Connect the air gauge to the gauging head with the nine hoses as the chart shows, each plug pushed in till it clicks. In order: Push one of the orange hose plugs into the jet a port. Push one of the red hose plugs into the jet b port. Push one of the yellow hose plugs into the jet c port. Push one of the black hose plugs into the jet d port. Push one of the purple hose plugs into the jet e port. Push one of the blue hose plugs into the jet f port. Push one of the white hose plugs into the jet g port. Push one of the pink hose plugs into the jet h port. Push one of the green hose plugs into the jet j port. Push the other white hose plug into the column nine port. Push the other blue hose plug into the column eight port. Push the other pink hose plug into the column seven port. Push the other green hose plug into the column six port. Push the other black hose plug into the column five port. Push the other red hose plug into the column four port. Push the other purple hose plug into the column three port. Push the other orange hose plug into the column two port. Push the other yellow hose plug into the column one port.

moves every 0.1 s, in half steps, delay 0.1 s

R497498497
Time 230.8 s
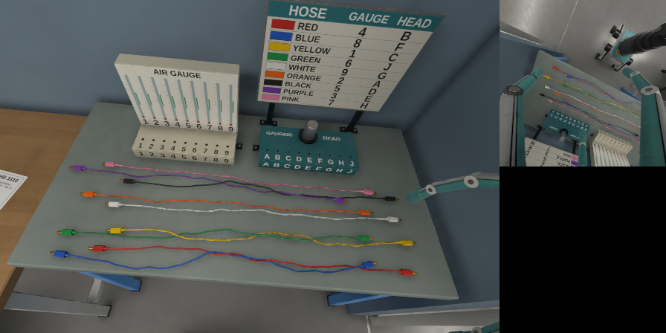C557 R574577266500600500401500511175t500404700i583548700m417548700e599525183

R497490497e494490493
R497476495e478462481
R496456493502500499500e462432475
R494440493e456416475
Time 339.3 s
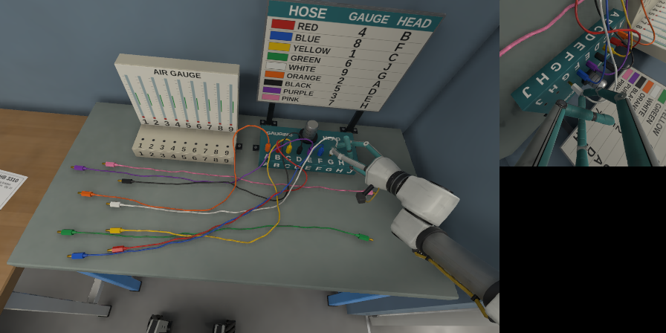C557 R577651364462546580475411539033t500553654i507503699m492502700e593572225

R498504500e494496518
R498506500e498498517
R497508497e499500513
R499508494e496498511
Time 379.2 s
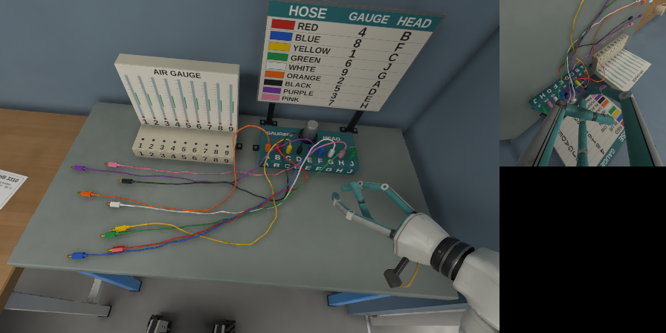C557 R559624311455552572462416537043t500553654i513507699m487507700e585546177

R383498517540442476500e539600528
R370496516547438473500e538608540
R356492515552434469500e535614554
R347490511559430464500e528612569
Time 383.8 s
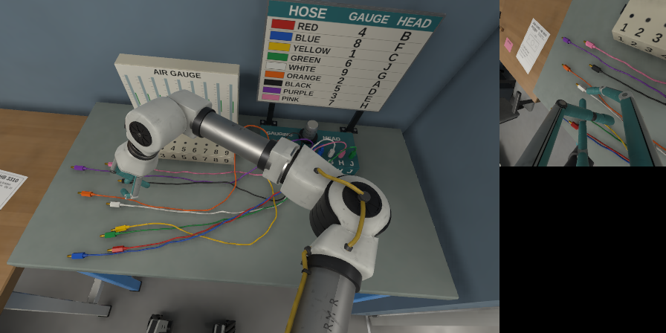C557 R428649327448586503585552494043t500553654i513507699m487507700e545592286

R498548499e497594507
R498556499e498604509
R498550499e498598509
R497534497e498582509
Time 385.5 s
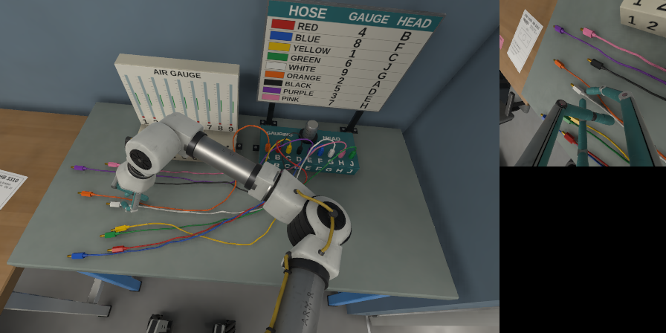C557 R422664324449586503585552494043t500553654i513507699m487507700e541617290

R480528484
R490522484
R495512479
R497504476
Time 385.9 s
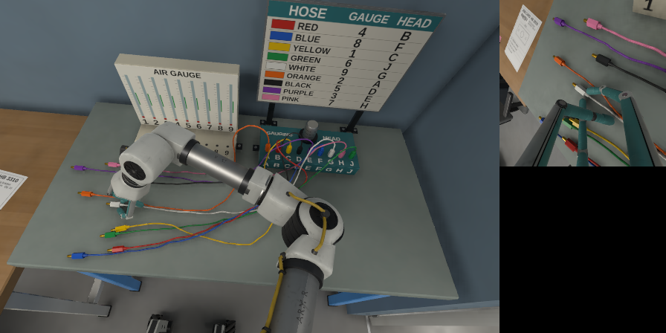C557 R419669322449586503585552494043t500553654i513507699m487507700e539620290

R497500476
R497498480
R498500490
R498504499
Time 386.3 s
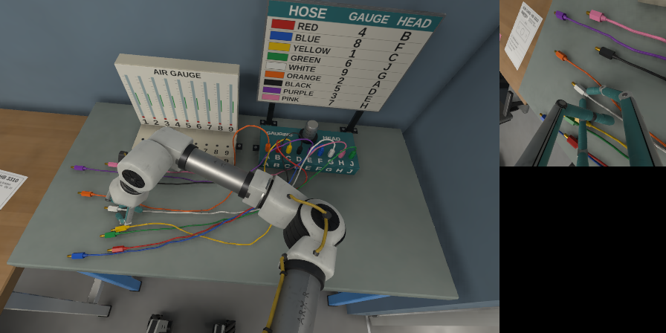C557 R419670318448586504585552494043t500553654i513507699m487507700e540621289

R499506502
R499506502
Ri501501501m500503500
Ri502503502m500505500
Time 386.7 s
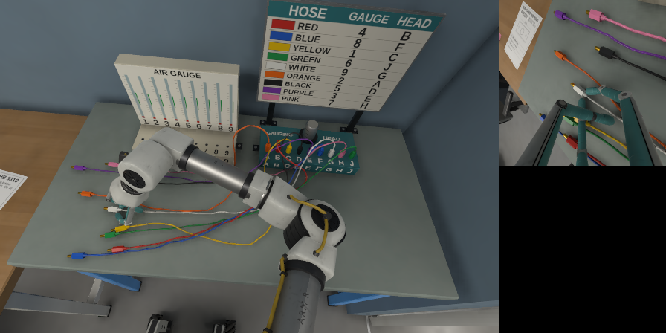C557 R419670319448586503585552494042t500553654i512506699m487505699e540621289

R498504500i504504502m500507500
Ri505506502m500509500
Ri507507503m499509501
R498506500500500498500i508507503m498508502
R498506500
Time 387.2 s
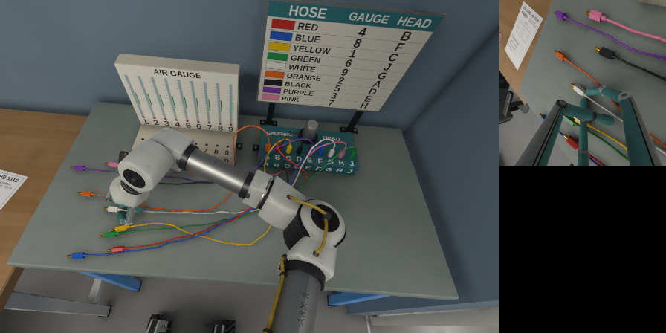C557 R419670319448585503585552494042t500553654i512507699m488509698e540621289

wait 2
R500504500
R500502500
R499500502
R499498502
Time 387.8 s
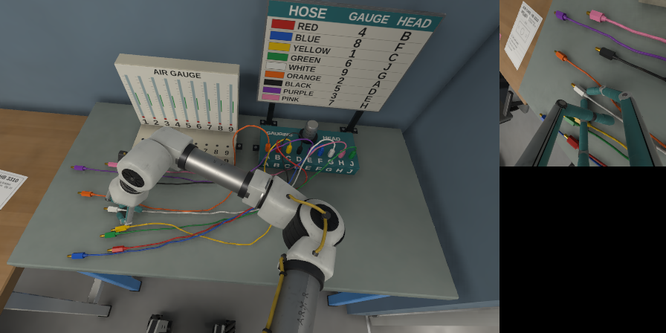C557 R419670319449586503585552494044t500553654i514508700m488510699e539621290

R499502502500502500500
R499506502
R499508502
R499510502
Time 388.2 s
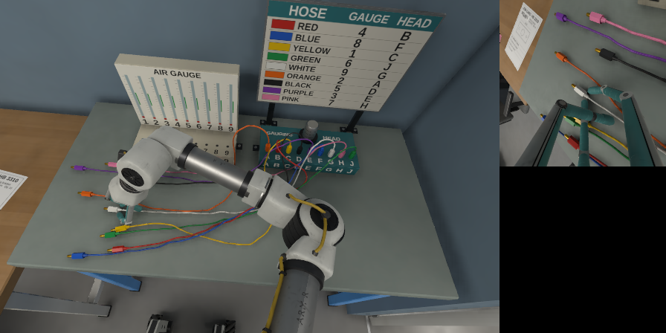C557 R418669319448586503585552494047t500553654i516510700m487512699e539621290

hold
Ri497497499m501494500
Ri495496498m501491500
Ri494495498m501489501
Ri496499499
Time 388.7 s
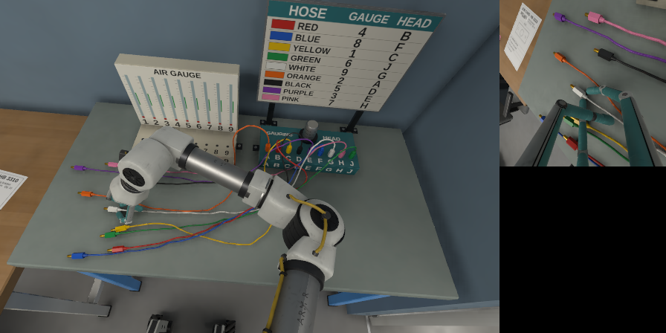C557 R419670320449586504585552493041t500553654i513506699m487506699e539621290

Ri500503501m500501501
Ri504507502m501509500
Ri508510503m500516499
R500502498i511512504m499520499
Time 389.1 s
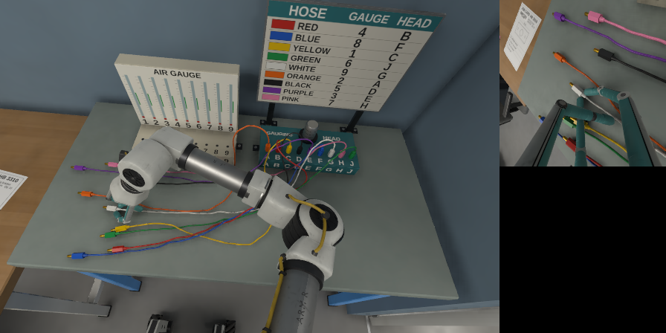C557 R418671320448586504585552493038t500553654i510505698m488502700e539621290

Ri513513504m496519499
R500504500i513511504m493515501
R500502502i511510504m490508504
R499500502500502498500i509507504m492496505
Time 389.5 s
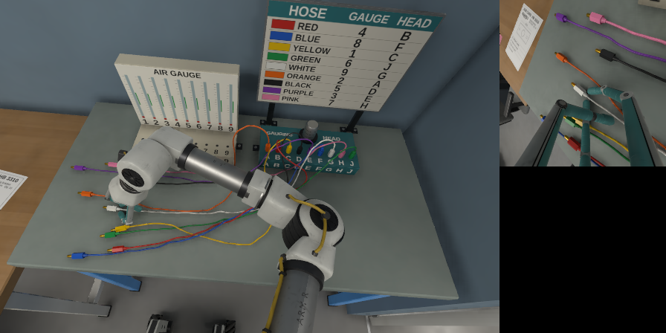C557 R418670319448585504585552494048t500553654i515510700m489516696e539621290

Ri505504503m495486504
R494506499
R494508499i492494496m506496498
R494510499i489492495m505503498
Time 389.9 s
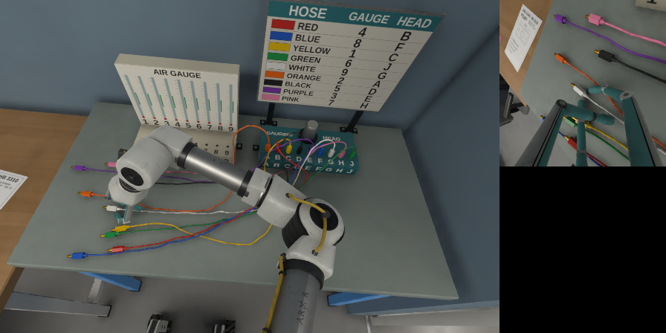C557 R418669320449586504585552493048t500553654i517510701m482504701e539620290

R494510499i486492494
Ri496498498m499504500
R498502499i504503502m498506502
Ri512508506m498509503
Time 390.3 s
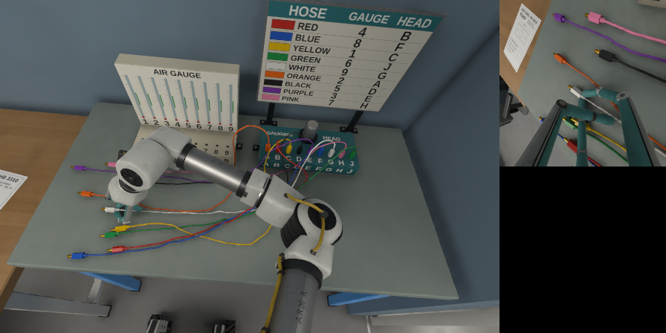C557 R418670320449586504585551493036t500553654i506502696m487505698e538621290

Ri508506504m497511504
Rm496513504
Ri505504502m495513504
Ri505505501m494514503
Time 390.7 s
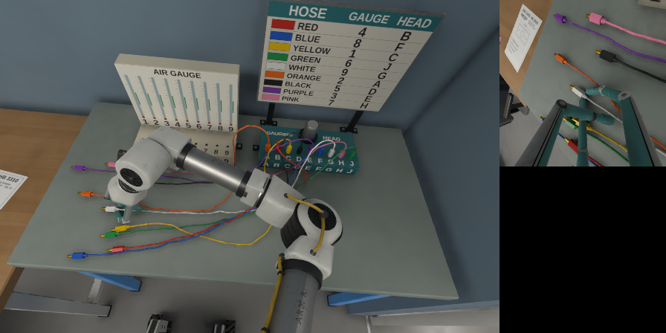C557 R417670320448586504585552493042t500553654i513507699m488507700e538621290

Ri505505501m493514503
R500504500m492514502
R500502500i503503501m491514502
R500500498
R497500497500496498500
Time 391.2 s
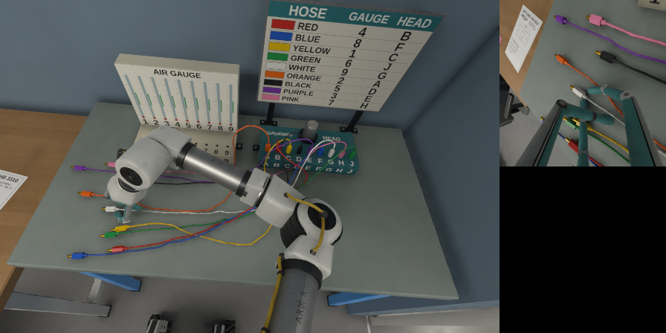C557 R417670320448586504585552493047t500553654i516510700m485510700e538621290

R497504497i496497499m502495499
R497508497501494498500i492494498m504491499
R497508497i490492498m505488499
R495504497i492495499m505492500
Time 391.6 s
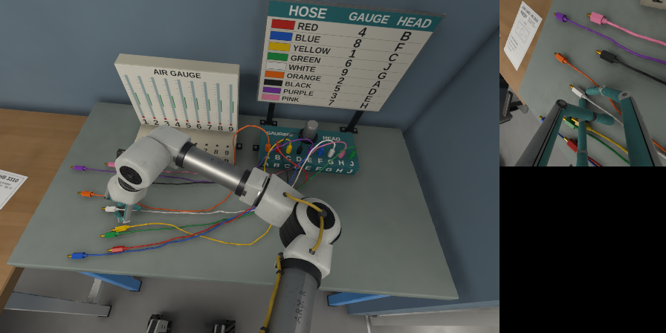C557 R417670320449586503586551495040t500553654i511505699m487504699e538621290

R495502497500500500500i498500501m501500500
Ri505505502m498508501
Ri511510502m496515500
Ri516514502m494519500
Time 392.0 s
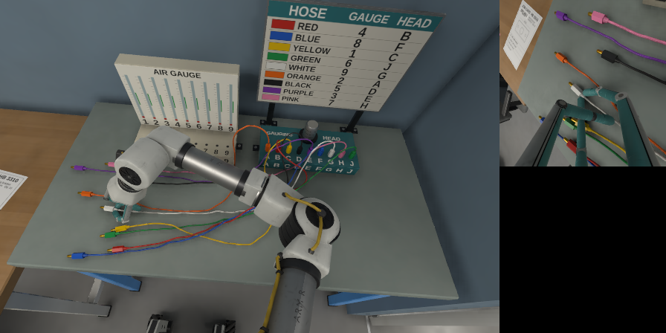C557 R417671320449586503586551495036t500553654i508504699m489503699e537621290

R500502500500500500500i517516502m492520501
Ri516516503m491517503
R502508500i510512504m490511505
Ri503507504m494502505
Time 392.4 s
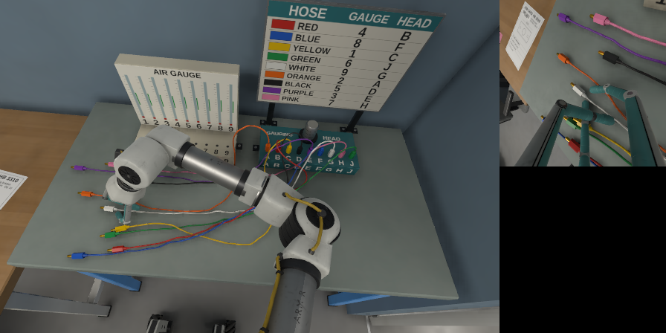C557 R417669320448586503585552495052t500553654i520512699m487514698e537621290

R502508500i494501504m497494504
R498506499500502498500
R493502496500504498500i493497498m502496499
R488500493500508500500i492497496m505497497
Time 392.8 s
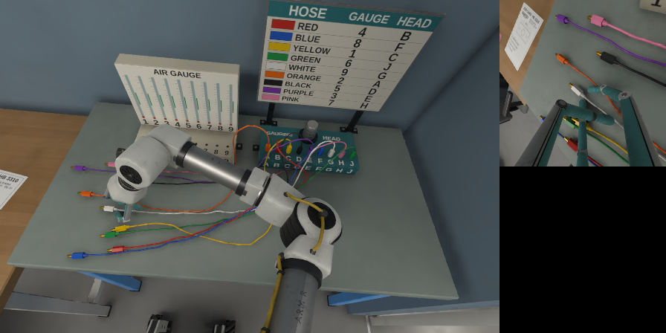C557 R417669320449586504586551495046t500553654i515508702m484508701e538620290

R488502494500510500500i493498494m506497495
R491502496500510500500i498500498m501500499
R495504497i503501501m498502501
R497506497500504500500i505502503m497502502
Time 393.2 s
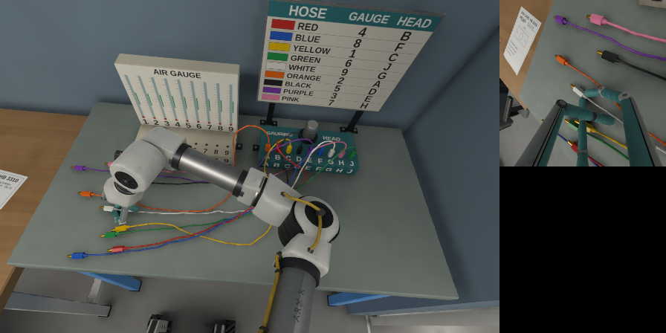C557 R416670320449586506585551491037t500553654i508506696m490505697e537620291

R498504499
Ri503501502m497502502
Ri505503503m495504503
Ri507504504m494505504
Ri508506504m493506505
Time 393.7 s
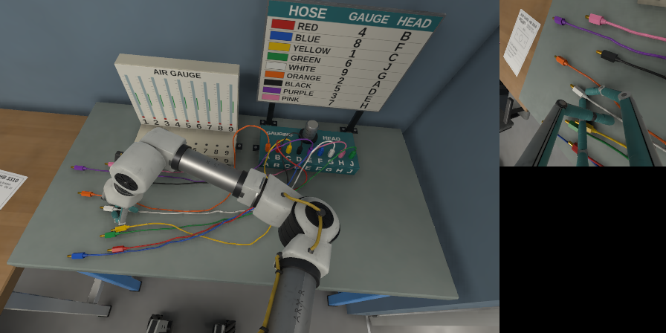C557 R416670320449586507585552489041t500553654i512506699m488506699e537620291

Ri508507503m492507504
Ri508508502m491508503
Ri486495496m511495497
Ri482493495m515493496
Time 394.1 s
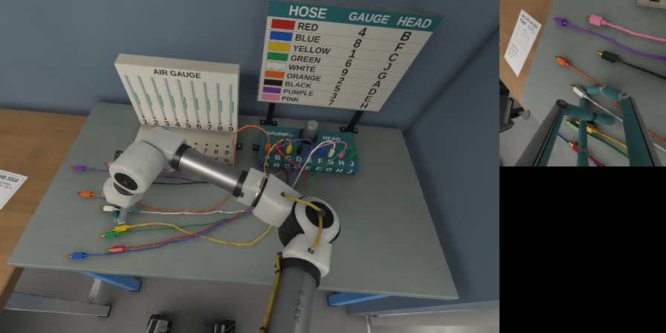C557 R416670320449586507585552489044t500553654i515508700m487507700e537620291

hold
Ri492500499m507501499
Rm507504499
Rm506504499
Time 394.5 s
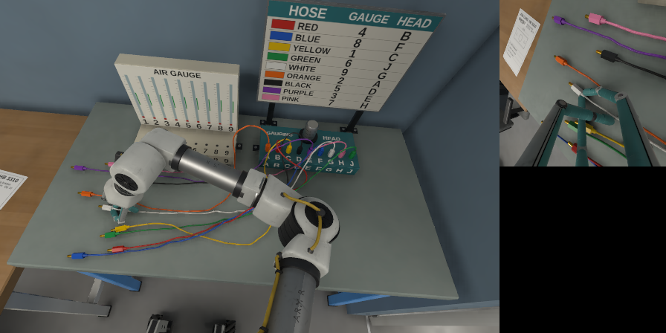C557 R416671320449586507585551489033t500553654i508503699m492502699e537621291

hold
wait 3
R502494500
R504482501500498498500
R514460509498494492500
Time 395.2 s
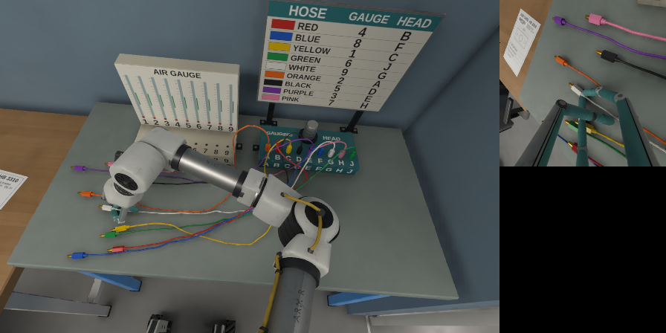C557 R416670320449586507585551489035t500553654i507504700m492504700e537621291

R522436517498488484500i491497497m509498497
R533418527499476467500i489496496m510496497
R543408535502466454500i488496496m511496496
R552410539503458444500m512496496
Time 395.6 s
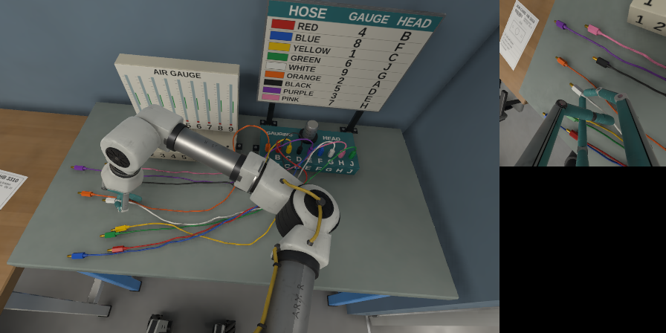C557 R420662323457590503590544495034t500553654i507504700m491504700e534613293

R559420542506456439500
R568432544509454434500i489499497
R574444546513452433500e431382506
R581456547520452434500e446382496
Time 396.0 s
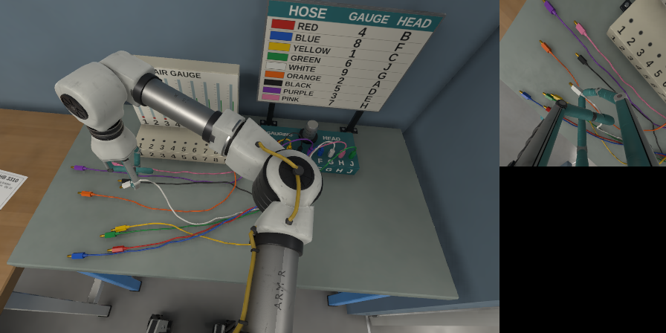C557 R435647331495600499597505524033t500553654i507503700m492503700e521593299

R585464546524452435500e461378484
R589476547529450438500e479398480
R594484550533450439500e497424480
R598494551538450442500
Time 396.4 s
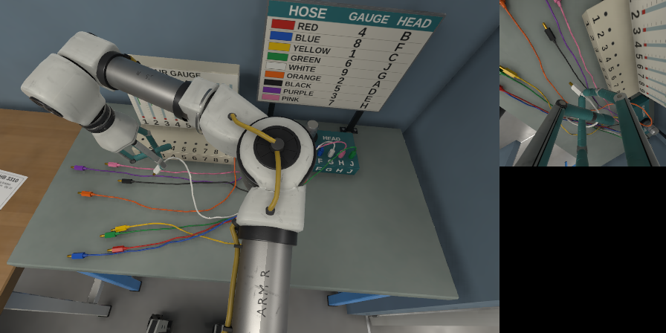C557 R453642341531593518580465549033t500553654i507503700m492502700e514572297

R598504551541452445500
R600512553544452449500
R601520555546454452500
R595528554546456459500
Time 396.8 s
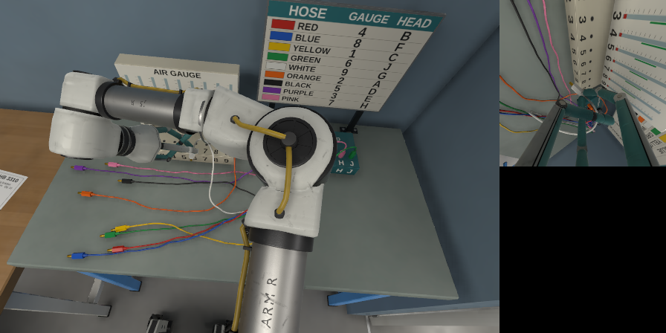C557 R472641353548571551546430554033t500553654i507503700m492502700e518564294

R586532554539462466500
R573532551530472477500
R560530548521482485500e539526499
R543526537e535532500
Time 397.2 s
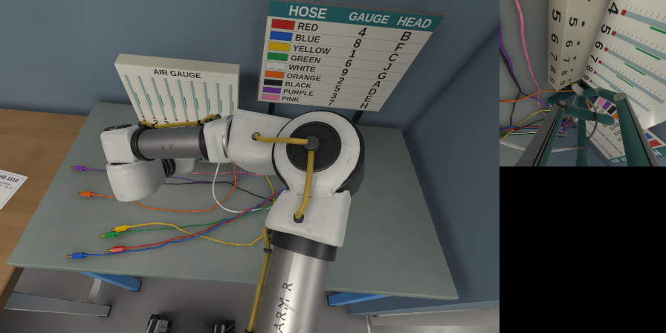C557 R487646364547548574520412544033t500553654i507503700m492502700e526563291

R527522529505496497500
R516514517
R507506511
R503502503
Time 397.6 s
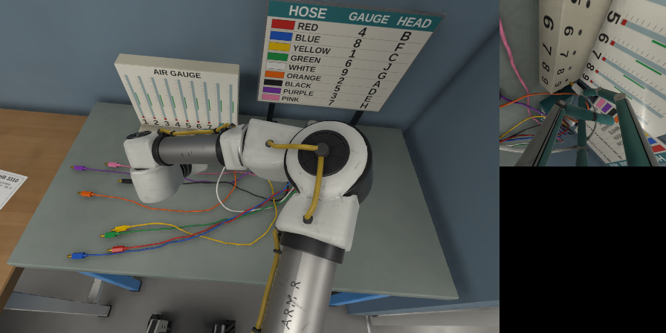C557 R493649370546544577517410541033t500553654i507503700m492502700e530567291

hold
hold
hold
hold
R493496497490500502500
